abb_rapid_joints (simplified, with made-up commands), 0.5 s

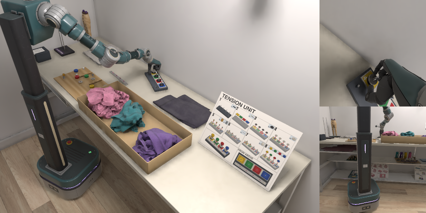R joints 23 40 -23 59 35 -41 18, 591 -441 830, -1 0 -100, 96 -29 -1, 20, tips 17 23 106, 17 71 107, 6 45 63, -10 43 56, -22 42 51. Torso joints 854. Base. Camera -909 -1328 1827, 70 39 -60, 49 -87 0
MoveAbsJ [23.4,40.4,-22.5,59.0,34.7,-40.7,18.4], v10, fine, tool0;
g_MoveTo 20.3;
Set_thumb [16.9,22.7,106.2];
Set_index [17.0,71.1,107.4];
Set_middle [6.3,44.8,63.1];
Set_ring [-10.0,43.4,55.7];
Set_little [-22.1,42.2,50.7];
Set_torso [853.7];
Set_base [0.0,0.0,0.0];

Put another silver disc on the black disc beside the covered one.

MoveAbsJ [20.7,44.0,-20.7,69.7,33.6,-47.5,23.1], v100, fine, tool0;
g_MoveTo 22.4;
Set_thumb [15.9,21.7,106.2];
Set_index [16.0,72.1,107.4];
Set_middle [6.3,44.3,66.1];
Set_ring [-10.1,43.0,56.6];
Set_little [-21.7,42.3,50.8];
Set_base [0.1,-0.1,0.0];
